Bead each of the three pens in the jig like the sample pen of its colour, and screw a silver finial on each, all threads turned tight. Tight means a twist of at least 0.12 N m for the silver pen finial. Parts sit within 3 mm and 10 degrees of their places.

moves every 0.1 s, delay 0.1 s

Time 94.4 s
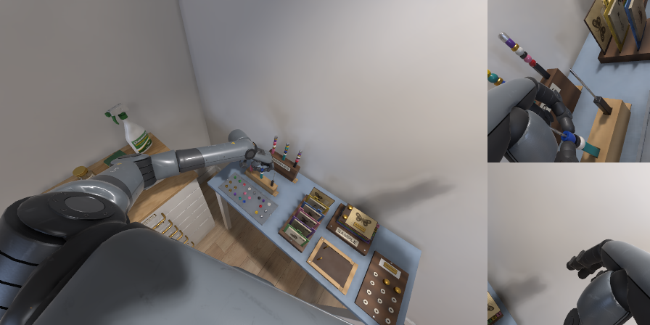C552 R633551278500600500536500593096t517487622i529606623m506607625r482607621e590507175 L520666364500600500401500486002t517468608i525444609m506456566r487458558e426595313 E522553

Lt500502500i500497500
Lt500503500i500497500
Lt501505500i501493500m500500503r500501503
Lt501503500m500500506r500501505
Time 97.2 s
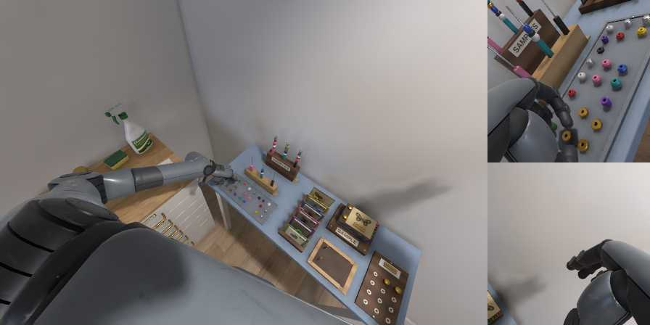C552 R633550278500600500536500593096t517487622i529606623m506607625r482607621e591507175 L477686359500600500404500471011t517473607i526435609m506456575r487460567e403592297 E522553

L501513500
L500511500
L500508500
L501506500
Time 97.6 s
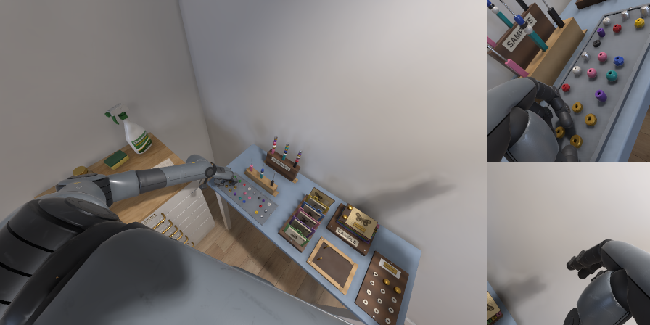C552 R633551278500600500536500593096t517487622i529606623m506607625r482607621e590507175 L477692358500600500404500471011t517473607i526435609m506456575r487460567e405595297 E522553

hold
L500501500
hold
hold
Lt500495500i499505500
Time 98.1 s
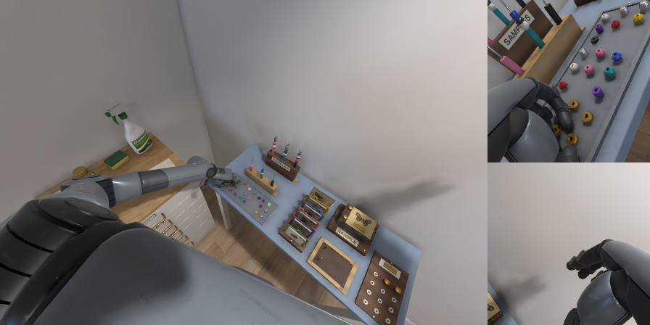C552 R633551278500600500536500593096t517487622i529606623m506607625r482607621e590507175 L477693359500600500404500471011t517473607i526435609m506456575r487460567e405595297 E522553

hold
Li499506499
Li499506499
hold
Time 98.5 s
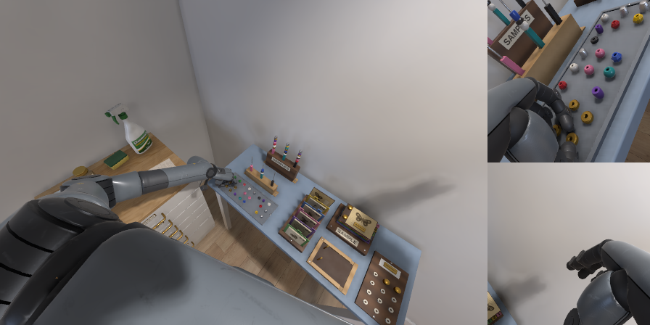C552 R633551278500600500536500593096t517487622i529606623m506607625r482607621e590507175 L477693358500600500404500471002t517468607i525442609m506456575r487460567e406595297 E522553

Lt500498500i499505500
Lt501500499i500501499
Lt501498498i500502498m500500497r500500497
L499498500t501497498
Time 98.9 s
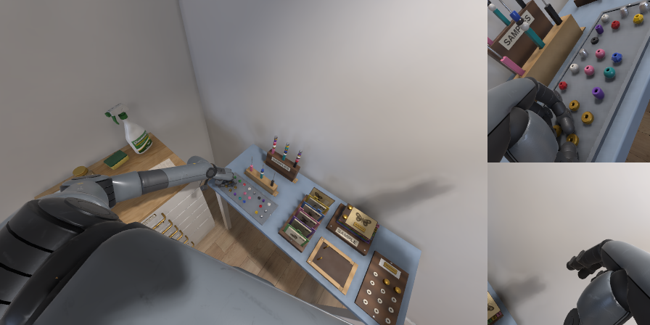C552 R633551278500600500536500593096t517487622i529606623m506607625r482607621e590507175 L477693359500600500404500471002t517469607i525444609m506456574r487460566e405595297 E522553

L500493500500501500500t501495499i500504499m500500497r500500497
L501480500m500500497r500500497
L502463500500502500500m500500497r500500497e485479504
L507454501500503500500i500505497m500500497r500500497
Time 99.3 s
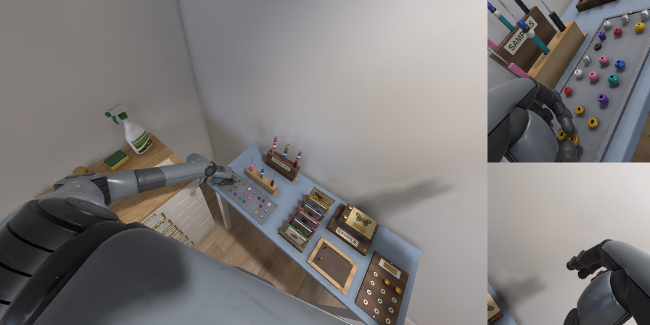C552 R633551278500600500536500593096t517487622i529606623m506607625r482607621e590507175 L477684358500600500404500473002t517468608i525444609m506456570r487460562e402591298 E522553

L514453503500503500500
L524458504499503500500m500500497r500499498
L533464505499504500500
L540470507500504500500
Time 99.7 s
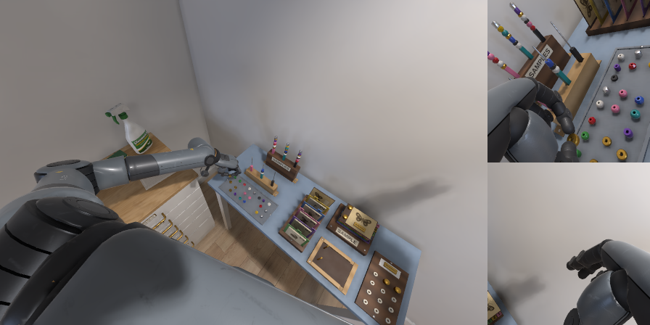C552 R633550278500600500536500593096t517487622i529606623m506607625r482607621e591507175 L487666360500600500402500478002t517468608i525444609m506456566r487459559e401585302 E522553

L543474507500503500500i500504498m500499499r500499499
L545476507500503500500
L545477507500503500500
L544478507500503500500
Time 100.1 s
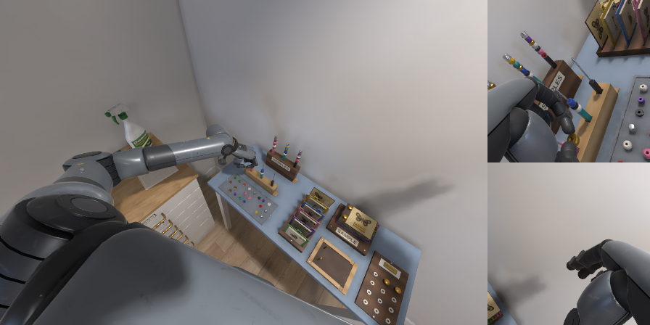C552 R633551278500600500536500593096t517487622i529606623m506607625r482607621e590507175 L506655363500600500402500483002t517468608i525444609m506455565r487458558e412587310 E522553

L544479508500503499500
L535485506500502499500
L517493502500501500500
hold
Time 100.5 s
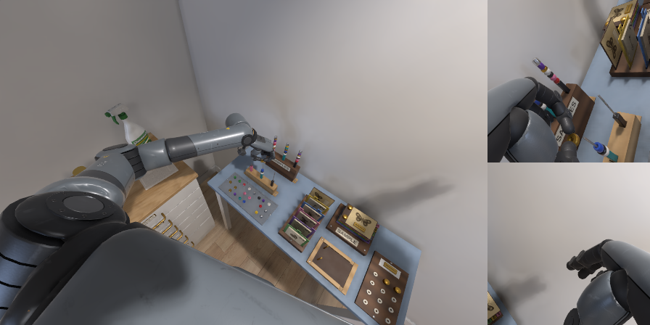C552 R633551278500600500536500593096t517487622i529606623m506607625r482607621e590507175 L520649366500600500401500486002t517468608i525444609m506455565r487458558e422588316 E522553

hold
hold
hold
L500504496
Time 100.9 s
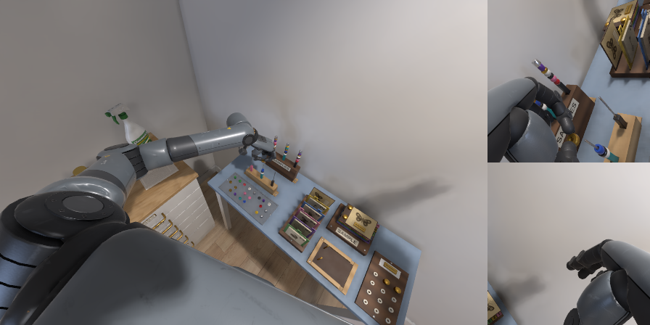C552 R633550278500600500536500593096t517487622i529606623m506607625r482607621e591507175 L520648366500600500401500486002t517468608i525444609m506455565r487458558e422588316 E522553

L500508492
L500508494
L501506499
L502506503
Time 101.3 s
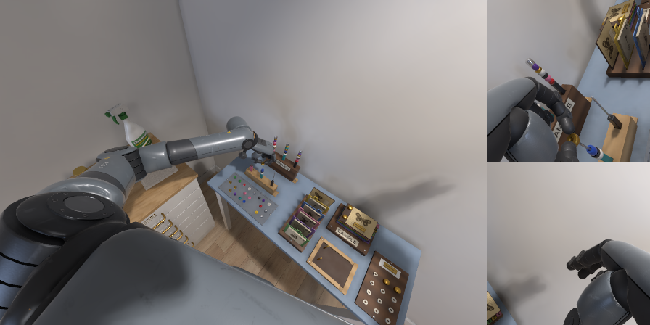C552 R633551278500600500536500593096t517487622i529606623m506607625r482607621e590507175 L520651364500600500401500486002t517468608i525444609m506455565r487458558e422590315 E522553

L503506503
L501507501
L500509500
L499515500
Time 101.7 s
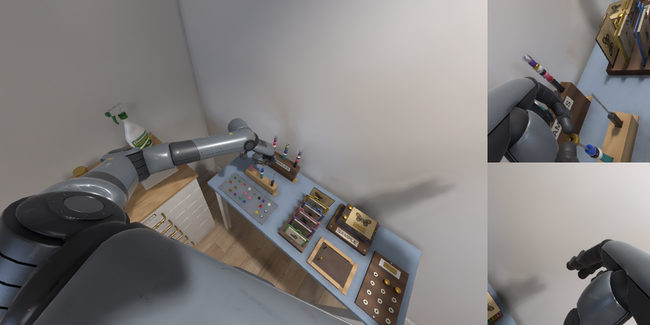C552 R633551278500600500536500593096t517487622i529606623m506607625r482607621e590507175 L521655364500600500401500486002t517468608i525444609m506455565r487458558e423591315 E522553

L499519501
L500516501
L500510501
L500505500
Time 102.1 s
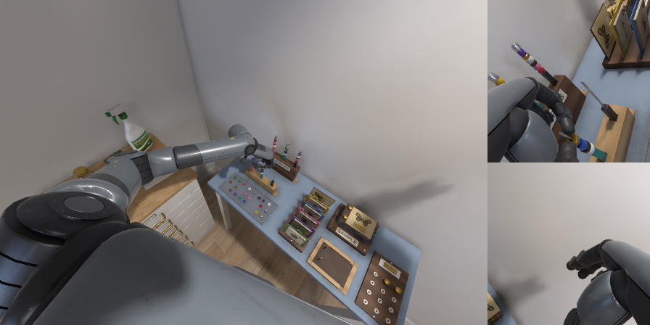C552 R633551278500600500536500593096t517487622i529606623m506607625r482607621e590507175 L521661365500600500401500486002t517468608i525444609m506455565r487458558e425593314 E522553

hold
hold
L500499500
Li500503498
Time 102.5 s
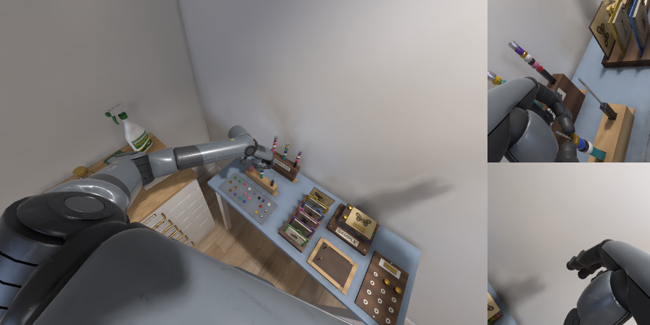C552 R633551278500600500536500593096t517487622i529606623m506607625r482607621e590507175 L521662365500600500401500486002t517468608i525444609m506455565r487458558e425593314 E522553

Lt500499499i500501499
Lt500501500i500499500
Lt500502500
Lt500503500i500497500
Lt500506500i501491500m500501504r500501503
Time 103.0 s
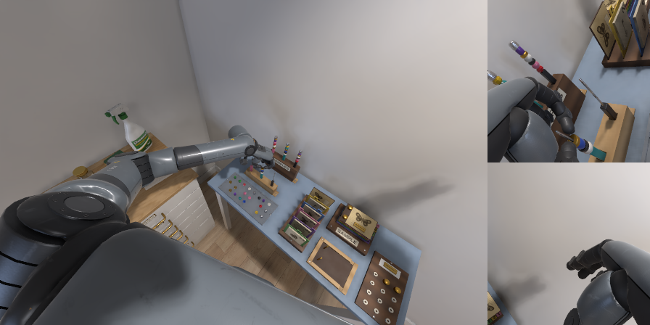C552 R633551278500600500536500593096t517487622i529606623m506607625r482607621e590507175 L521662365500600500401500486004t517469608i525443609m506455565r487458558e425593314 E522553

Lt500504500m500501506r500501505
Lt500501500m500501507r500501506
L500498500500501500500m500500505r500501505
L498490498500508500500m500500503
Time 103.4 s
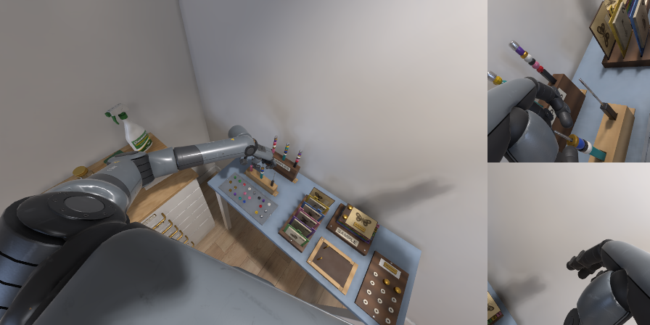C552 R633551278500600500536500593096t517487622i529606623m506607625r482607621e590507175 L521662365500600500401500486011t517473608i526435609m506456572r487459564e425593314 E522553

L495482495500514500500r500500502
L490483490500517500500m500500501
L485491485500518500500
L482500484500518500500
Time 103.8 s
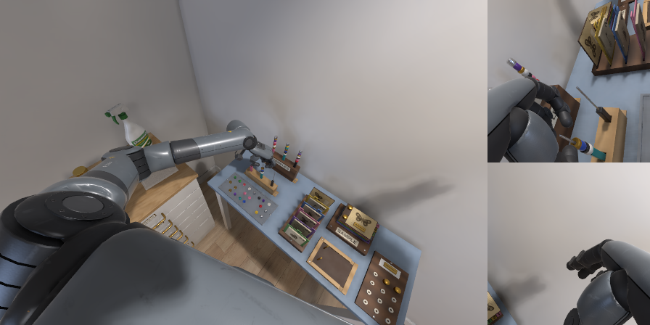C552 R633551278500600500536500593096t517487622i529606623m506607625r482607621e590507175 L518655362500600501400500507011t517473608i526435609m506456575r487460566e422589316 E522553

L482506483499518500500
L482510484499518500500
L483512484499518500500
L483512484500518501500
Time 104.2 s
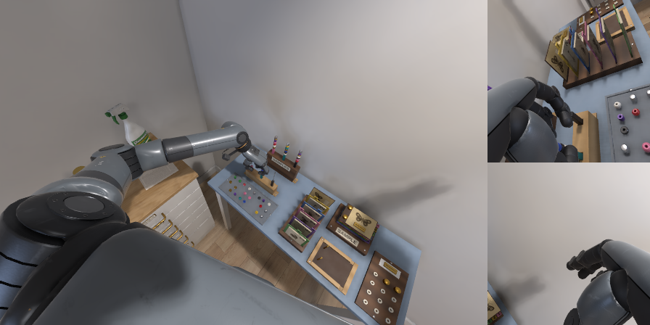C552 R633551278500600500536500593096t517487622i529606623m506607625r482607621e590507175 L510658354501600500406501534011t517473608i526435609m506456575r487460566e419588315 E522553

L483512484500518501500e497498500
L483513484500518500500e498498501
L484515485500517500500
L486517486500517501500
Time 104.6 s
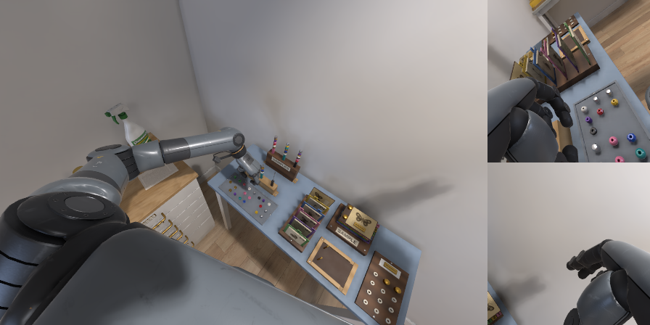C552 R633550278500600500536500593096t517487622i529606623m506607625r482607621e590507175 L503664347501600500418500558011t517473608i526435609m506456575r487460566e417587314 E522553

L487519487499518501500
L489521489499518500500
L492522491500518500500
L494524493500518501500
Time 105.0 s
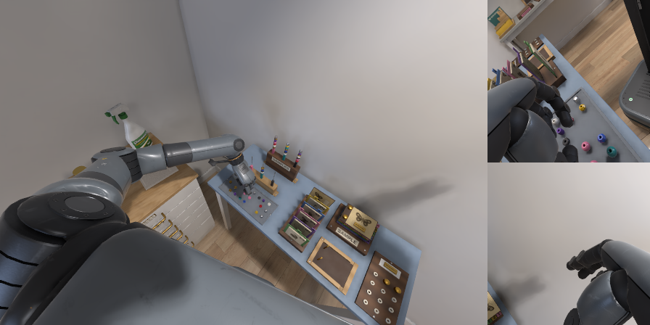C552 R633550278500600500536500593096t517487622i529606623m506607625r482607621e590507175 L497672342501600500436501577011t517473608i526435609m506456575r487460566e421590314 E522553

L495525496500517501500
L497526497500517500500
L499524498500517500500
L500514499501511500500
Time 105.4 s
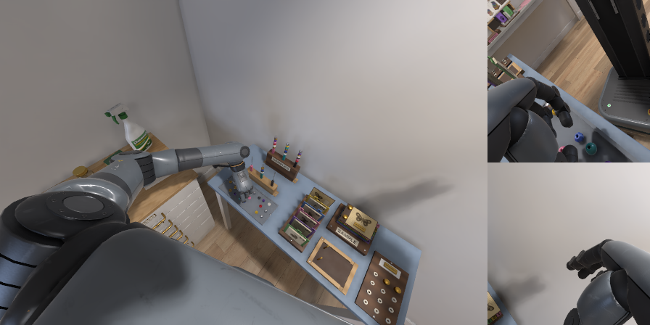C552 R633550278500600500536500593096t517487622i529606623m506607625r482607621e590507175 L495684340500600499459501591011t517473608i526435609m506456575r487460566e431595315 E522553

L500504500
hold
hold
hold
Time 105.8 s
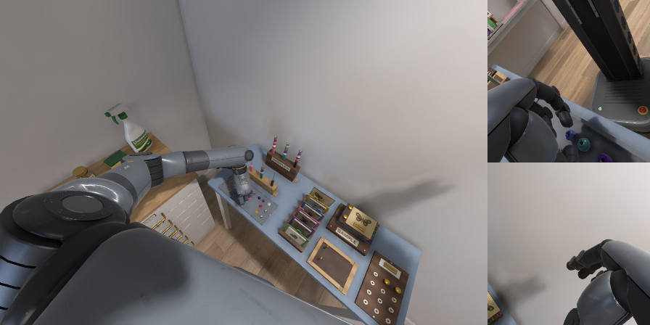C552 R633550278500600500536500593096t517487622i529606623m506607625r482607621e590507175 L496686340500600500465500594011t517473608i526435609m506456575r487460566e432595315 E522553

L499506500
L498513499
L499516499
L500515500
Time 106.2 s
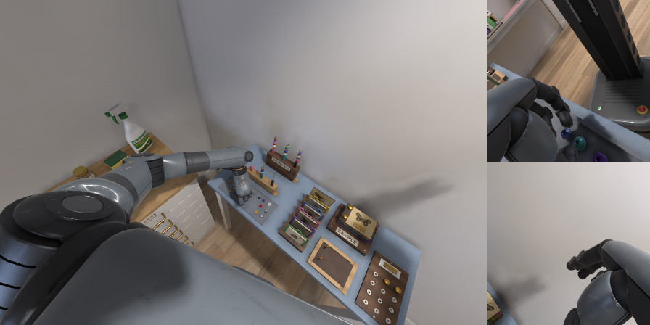C552 R633550278500600500536500593096t517487622i529606623m506607625r482607621e590507175 L495689340500600500465500594011t517473608i526435609m506456575r487460566e434597314 E522553

L500511500
L500507499
L499503500
L499502500
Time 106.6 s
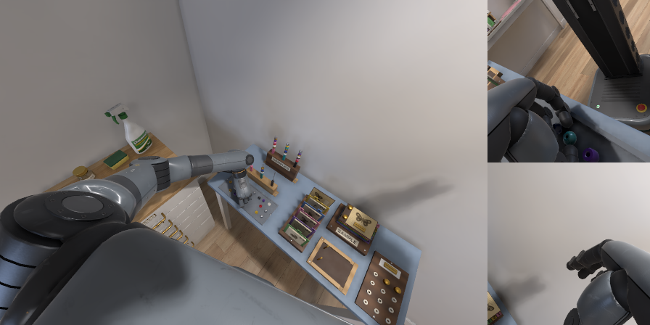C552 R633550278500600500536500593096t517487622i529606623m506607625r482607621e590507175 L495693340500600500465500594011t517473608i526435609m506456575r487460566e436598314 E522553

hold
Lt501500500
Lt501498500i500502500
Lt500496500i499505500
Lt500496500
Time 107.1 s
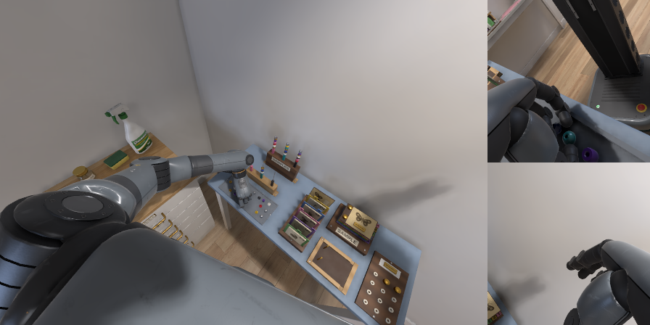C552 R633550278500600500536500593096t517487622i529606623m506607625r482607621e590507175 L495693340500600500465500594008t517471608i526436609m506456575r487460566e436598314 E522553

Li500505500
Lt500498500i500505500
Li500505500
Lt500502500i500500499
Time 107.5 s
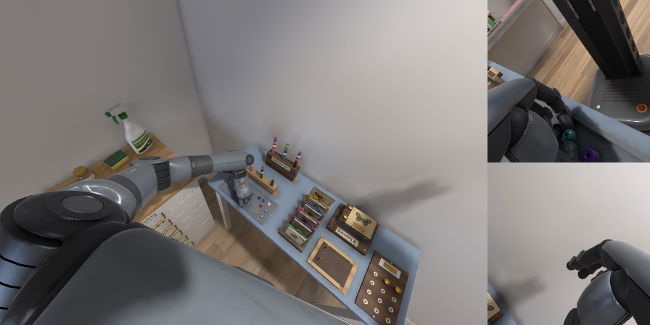C552 R633550278500600500536500593096t517487622i529606623m506607625r482607621e590507175 L495693340500600500465500594003t517468608i525441609m506456575r487460566e436598314 E522553

Lt500500499i500501499m500500498r500500499
L499501500t501499499i500502499m500500497r500500497
L499496500500497500500t501497499i500504499m500500497
L499490500500493500500m500500497r500500497
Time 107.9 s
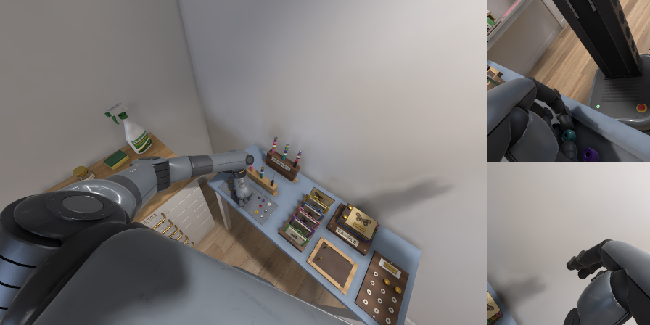C552 R633550278500600500536500593096t517487622i529606623m506607625r482607621e590507175 L495693340500600500463500593003t517469607i525442608m506456572r487460564e435598314 E522553

L500480501500488500500m500500497r500500497
L501473501500484500500t500498500i500501500m500500497r500500497e473488500
L501470502500481500500r500499498
L503469504500481500500
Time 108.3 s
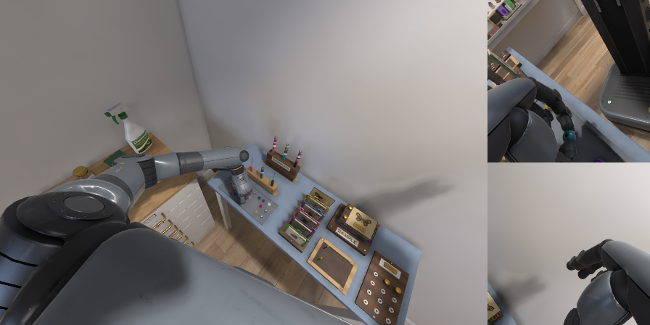C552 R633550278500600500536500593096t517487622i529606623m506607625r482607621e590507175 L495682341500600500443499582003t517468607i525442609m506456568r487459561e424593313 E522553

L505471506500481500500t501497499i500503499
L507472508499481499500
L510474511499481499500
L513476513500481500500r500500501
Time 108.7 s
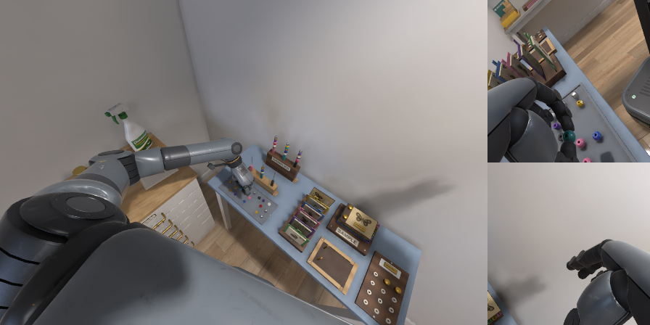C552 R633550278500600500536500593096t517487622i529606623m506607625r482607621e590507175 L498670344500600500422500563003t517468607i525442609m506456568r487459560e417589312 E522553

L515479515500481500500i500502499
L517481517500481499500
L518482518500481500500
L518483518500481500500
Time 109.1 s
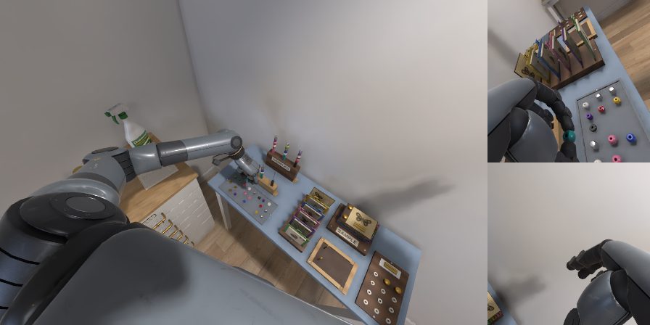C552 R633550278500600500536500593096t517487622i529606623m506607625r482607621e590507175 L506661351500600500407500538003t517468607i525442609m506456568r487459561e416588313 E522553

L518484518500482499500
L518484518500482499500
L518483518501481500500
L518483517501481500500e506496506
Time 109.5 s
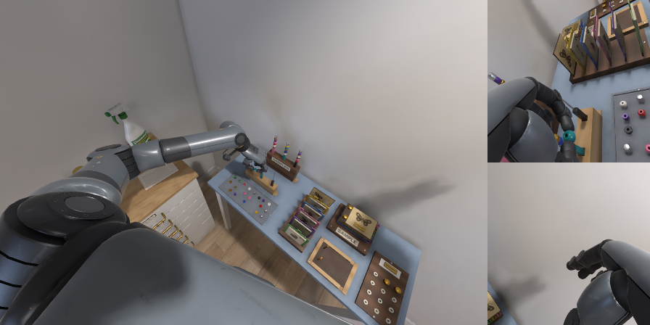C552 R633550278500600500536500593096t517487622i529606623m506607625r482607621e590507175 L513654359500600500401500510003t517468607i525442609m506456568r487459561e419587315 E522553

L518484517500481500500
L517485516500482500500
L510490510500489499500
L503497503500496499500
